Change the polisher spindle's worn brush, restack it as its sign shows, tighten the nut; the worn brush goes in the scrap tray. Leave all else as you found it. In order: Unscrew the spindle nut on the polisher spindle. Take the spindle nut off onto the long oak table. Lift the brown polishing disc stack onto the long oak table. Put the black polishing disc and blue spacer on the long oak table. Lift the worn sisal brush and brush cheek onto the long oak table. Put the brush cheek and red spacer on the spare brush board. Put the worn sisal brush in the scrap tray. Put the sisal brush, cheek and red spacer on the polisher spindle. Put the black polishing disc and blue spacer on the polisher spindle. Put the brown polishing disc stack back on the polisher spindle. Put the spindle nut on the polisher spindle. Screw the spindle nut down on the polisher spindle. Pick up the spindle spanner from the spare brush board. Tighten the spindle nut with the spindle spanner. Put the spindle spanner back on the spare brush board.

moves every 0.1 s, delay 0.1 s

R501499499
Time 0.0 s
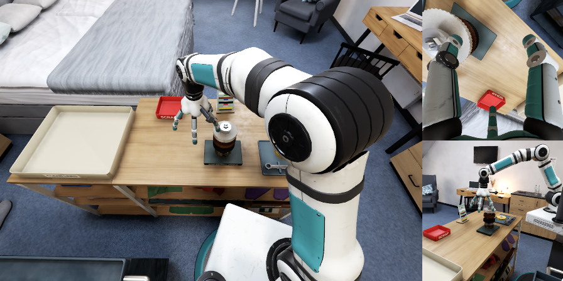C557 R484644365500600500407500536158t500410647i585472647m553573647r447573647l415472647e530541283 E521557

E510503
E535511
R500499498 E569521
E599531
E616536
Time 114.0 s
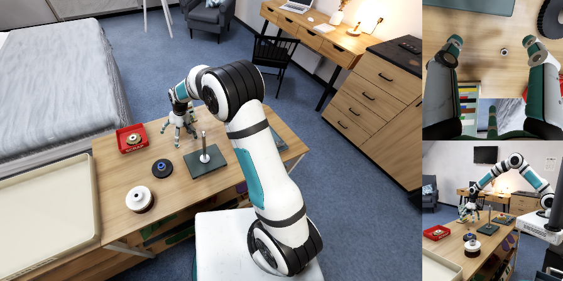C554 R462680398486599510409484539158t500410647i585473646m553573647r447573647l414472647e511557321 E495554

R558499500499498499500
R558498500499498499500
R558499499499498499500
R558499499499498499500
R558499499499498498500
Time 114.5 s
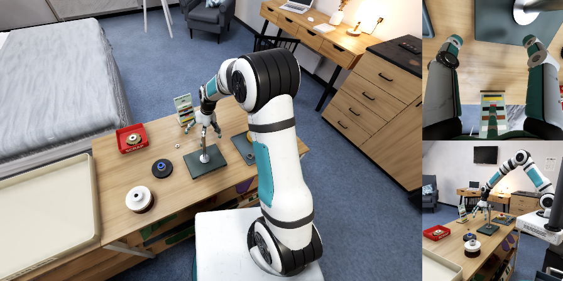C554 R492680398488599508408486536158t500410647i585473646m553573647r447573647l414472647e524551320 E495554

R558498499
R558499499499499499500
R559499500499498499500
R559499500
R558499499499498499500
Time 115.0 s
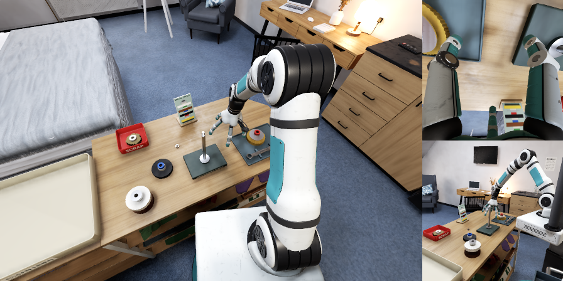C554 R526680398489599505406488533158t500410647i585473647m553573647r447573647l414472647e540549319 E495554

R558499499499498499500
R558499499499498498500
R558500500
R557501500500498499500
R553504499
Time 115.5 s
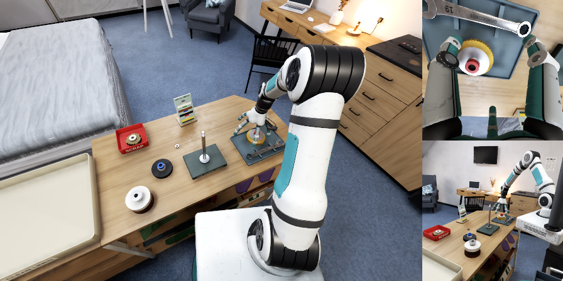C554 R554680397490599504405489530158t500410647i585473647m553573647r447573647l414472647e550550320 E495554

R547508499499499499500
R535513499499499499500
R522516500
R510511499
R502504499
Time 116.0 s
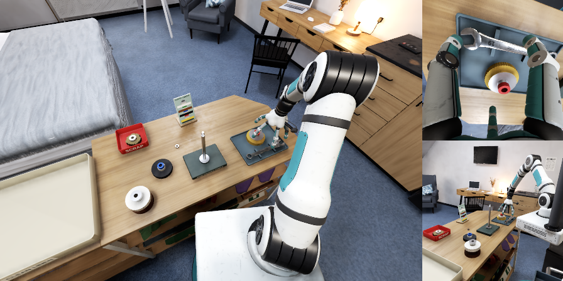C554 R576686397490600502404490528158t500410647i585473647m553573647r447573647l414472647e559555324 E495554

hold
R500499499
hold
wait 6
R499499500
R498500500
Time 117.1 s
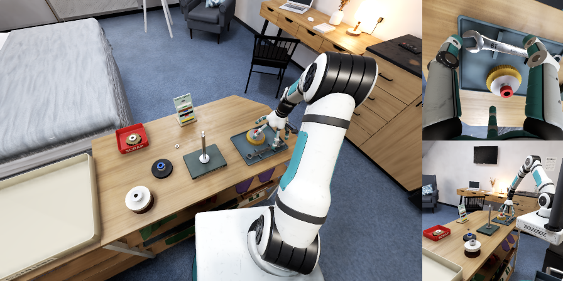C554 R576687397491600502404491528158t500410647i585473647m553573647r447573647l414472647e560555324 E495554

hold
hold
hold
Rt500500499i513495493m507509494r494508495l489497494
Rt500518505i515495492l488496493
Rt500527507i515495491r495507494l487496492
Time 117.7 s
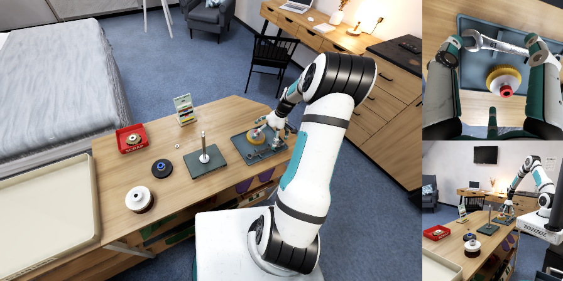C554 R576687398491600502404491528158t500411647i591470644m556577644r444577645l409470644e560556324 E495554

Rt500527506i513496491r497503497l488496492
Rt500527503i511496491l488496491
Rt500528500i510497492l489497491
Rt500527499i506498495
Rt500527496l496499496
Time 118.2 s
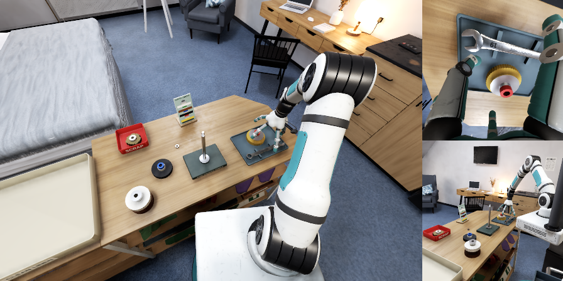C554 R576687398491600502404491528147t500457654i610464631m559581641r440581641l391465632e560556324 E495554

Rt500526493
Rt500526491
Rt500522491
Rt500513495
R500500499
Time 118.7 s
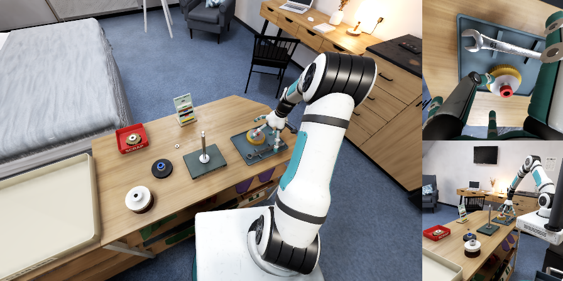C554 R576687398491600502404491528121t500496643i611464630m560581641r440582641l390465630e560556324 E495554

R500509499500500499500
R500519499
R500526499
R500526499
R500522499
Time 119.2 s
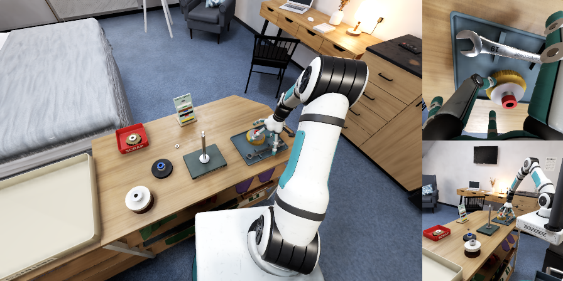C554 R576696398492600502404491528119t500499642i611464630m560582641r440582641l390465630e561559328 E495554

R500515499
R500507499
hold
hold
Rt500507495m496494504r505494504
Rm494492505r507492505
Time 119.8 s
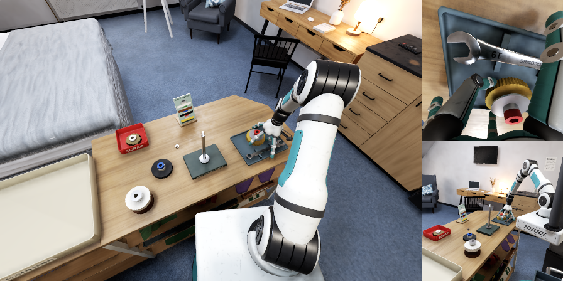C554 R576702398492600502404491528119t500499642i611464630m559581641r440581641l390465630e561563331 E495554

Rm492489506r508489506
Rt500503497m491489506r508489506
Rm491489505r509489505
Rt500503497m490490505
Rm489491505
Rt500505496m490493504r509493504
Rt500506496
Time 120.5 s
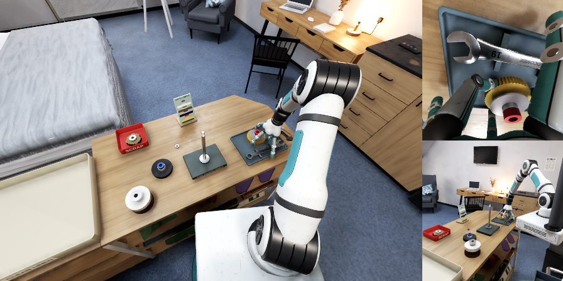C554 R576702398491600502404491528108t500502640i611464630m555573646r444573645l390465630e562563331 E495554

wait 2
R500491499
R500482499
R500475499
R500475498
R500483499
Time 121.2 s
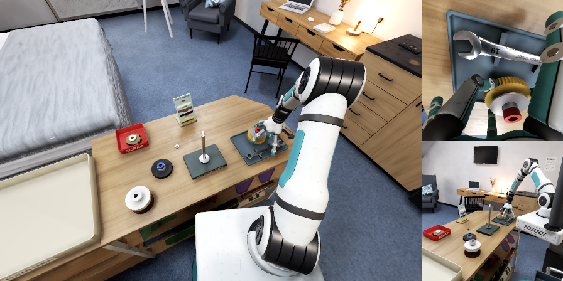C554 R576696397492600502404491528108t500502640i611464630m555573646r444573645l390465630e561560328 E495554

hold
hold
hold
hold
R492491496500497500500
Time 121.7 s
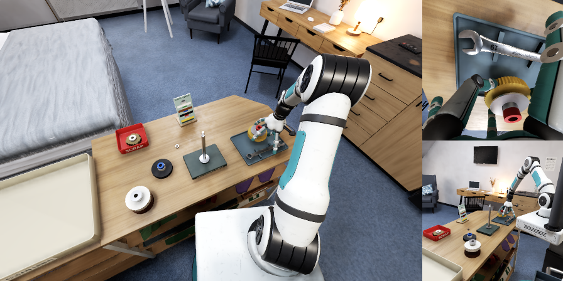C554 R576692397492600502404492528108t500502640i611464630m555573646r444573645l390465630e560558326 E495554

R483482492500495500500
R472472489501492500500
R464466486500490501500
R460462484500489501500
R460462484500488500500
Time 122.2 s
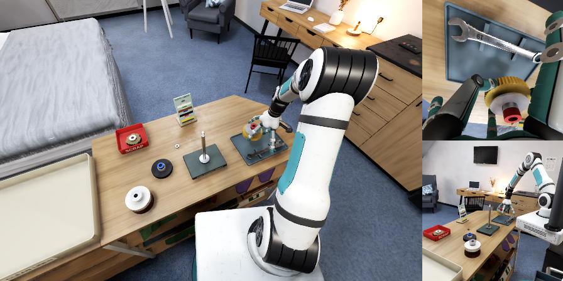C554 R565682393492600502402492517108t500502640i611464630m555573646r444573645l390465630e554550319 E495554

R460462484499488500500
R460462484499489501500
R461462484500489501500
R461461484500488501500
R461462484499488501500
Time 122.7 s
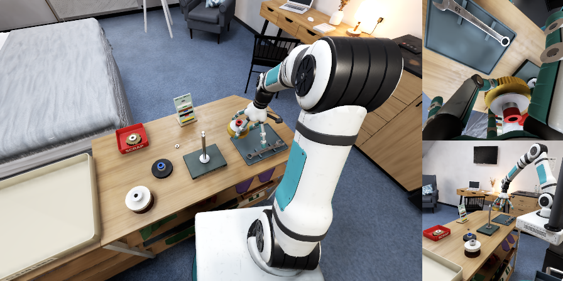C554 R543662386492600500400492496108t500502640i611464630m555573646r444573645l390465630e544539303 E495554

R460462485499489501500
R459464484499488501500
R458467483500488502500
R456474482500487502500
R455481482499487501500
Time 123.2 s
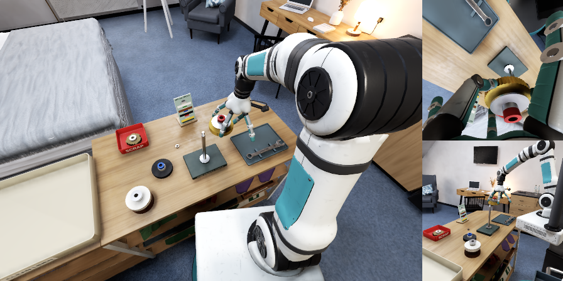C554 R521643377492600498404492474108t500502640i611464630m555573646r444573645l390465630e538533289 E495554

R463489485499489501500
R474494490500492502500
R488497495
hold
R502499499
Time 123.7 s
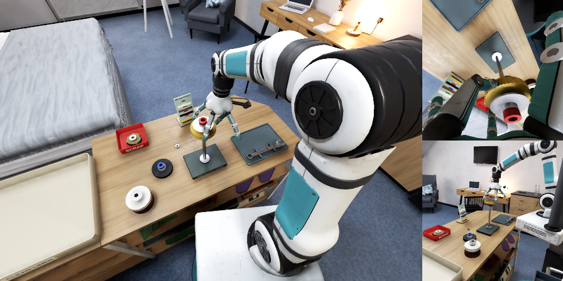C554 R504637371492600496410491458108t500502640i611464630m555573646r444573645l390465630e536532285 E495554

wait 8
R502499499
hold
hold
R502498499
hold
R502499499
R502504499499500500500
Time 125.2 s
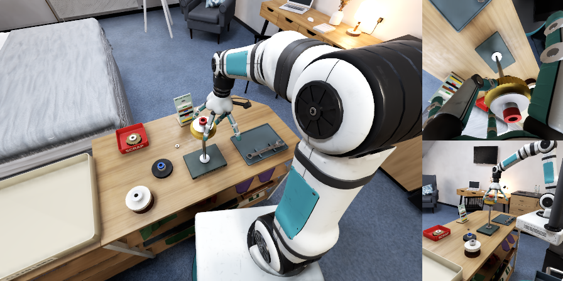C554 R504637371491600496410490458108t500502640i611464630m555573646r444573645l390465630e536532285 E495554

R502510498
R501515499500500500500
R501518499
R501519499
R501518499500500500500
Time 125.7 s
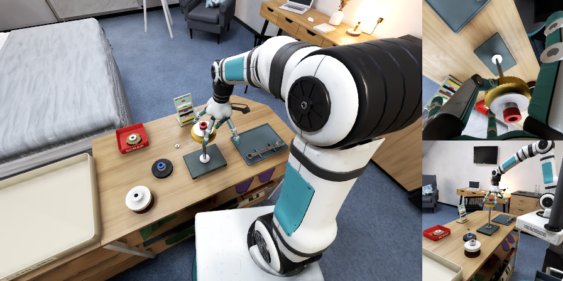C554 R504645371492600496410491458108t500502640i611464630m555573646r444573645l390465630e535533288 E495554

R502518499
R502519499
R502519499
R502520499
R502526499
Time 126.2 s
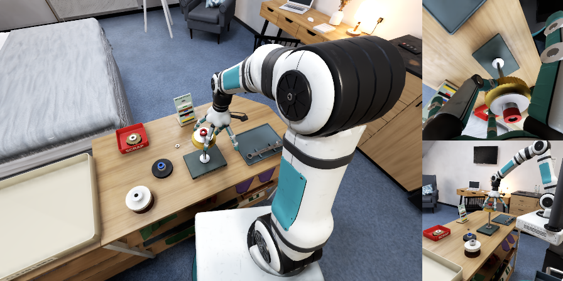C554 R504656371492600496410491458108t500503640i611464630m555574646r444574645l390465630e534535293 E495554

R502534499
R502539499
R502542499
R502543499
R502542499
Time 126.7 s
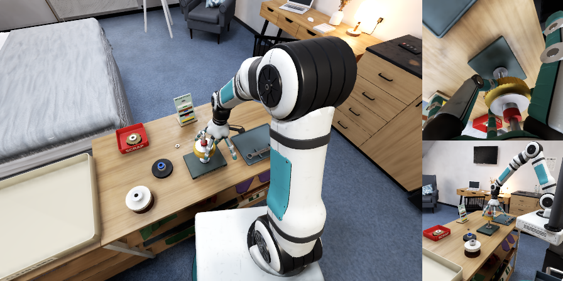C554 R504676371492600495410491458109t500503640i611464630m555574646r444574645l390465630e530540304 E495554

R502537498
R502531498
R501522499
R501514499
R502506499
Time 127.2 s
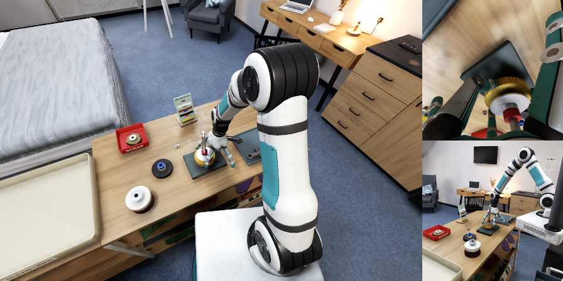C554 R504693371492600495410491458109t500503640i611464630m554574646r443574645l390465630e527547315 E495554

hold
hold
Rt500495504m504506496r496506496
Rt500491506m507509494r494509494
Rt500487508m507510494r493510494
R501499499t500496502m505507495r496507496
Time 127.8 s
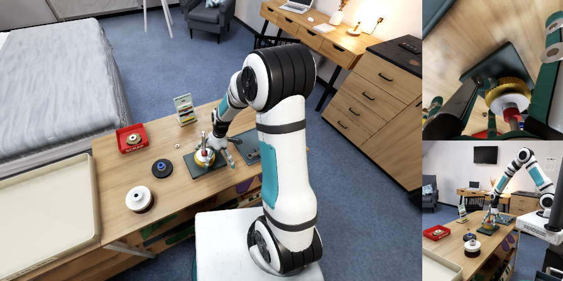C554 R505694371492600496410491458119t500496644i611464630m559580642r439580641l390465630e527548317 E495554

Rt500503498m501502499r501501500
Rt500506496m499499501
Rm498498502r503498502
Rt500503498r502499501
hold
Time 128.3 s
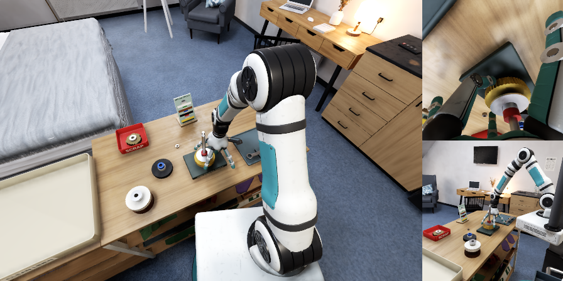C554 R505694371492600496410491458120t500499642i611464630m560582641r440582641l390465630e527548317 E495554

hold
R501488499
R501475499
R501461499
R500452499
R500447500
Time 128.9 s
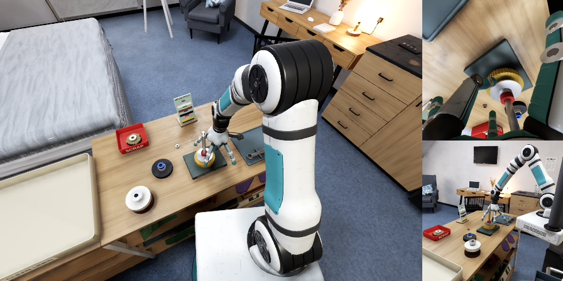C554 R505682371492600496410491458119t500499642i611464629m560582641r440582641l390465630e528544310 E495554

R499449500
R498461501
R494473502500501500500
R488479505500502500500
R481479506500503500500
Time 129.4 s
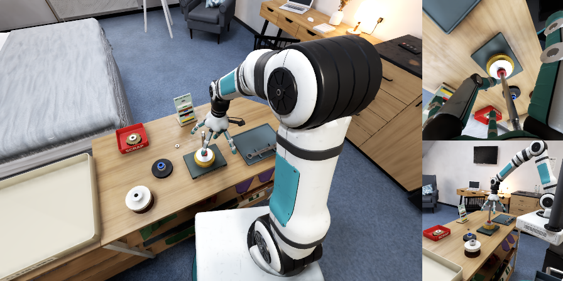C554 R502661372492600496409491459119t500499642i611464629m560582641r440582641l390465630e532537298 E495554

R470482508500505500500
R459486508500507500500
R454493504500508500500
R454499497500509500500
R458510490500509501500
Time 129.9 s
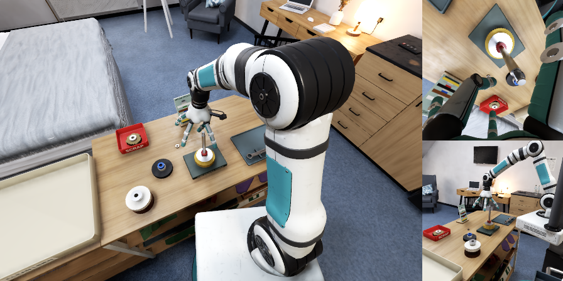C554 R482654375493600497405492470119t500499642i611464629m560582641r440582641l390465630e526538299 E495554

R462521484500508501500
R466531480500507500500
R469536478500507500500
R475540477500506501500
R480543477500505501500
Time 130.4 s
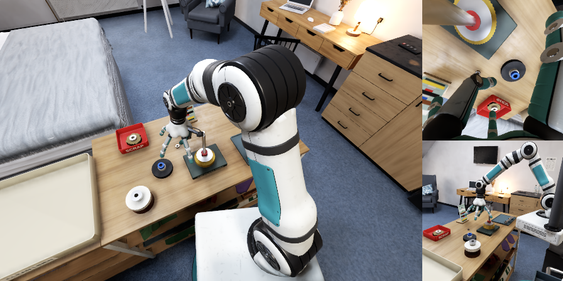C554 R463669367493600498402492484119t500499642i611464629m560582641r440582641l390465630e516543303 E495554

R484544477500504501500
R485541478501504501500
R489533482501503501500
R493522488500502501500
R497510494
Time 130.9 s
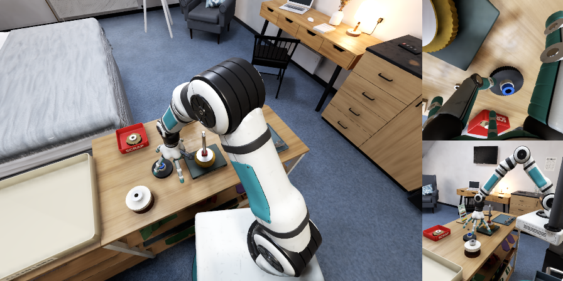C554 R455690356492600499401492491119t500499642i611464629m560582641r440582641l390465630e505550307 E495554

hold
R501499499500500500500
hold
hold
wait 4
R500507500
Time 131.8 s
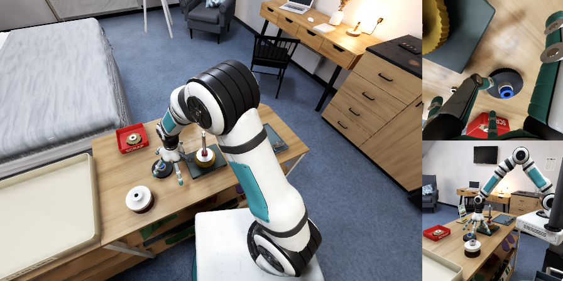C554 R454692356492600499401492492119t500499642i611464629m560582641r440582641l390465630e503551308 E495554

R498515500501500500500
R498520500
R500520499
R501517499
R501511499
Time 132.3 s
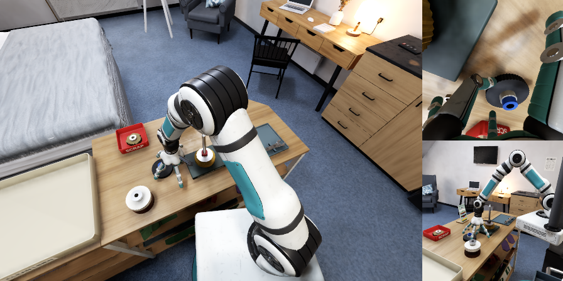C554 R453701356492600499401492492119t500499642i611464629m560582641r440582641l390465630e500556311 E495554

R501505499
hold
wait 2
Rt500506495m494493504r506492505
Rm492489506r508489506
Rt500505496m492489506r508489506
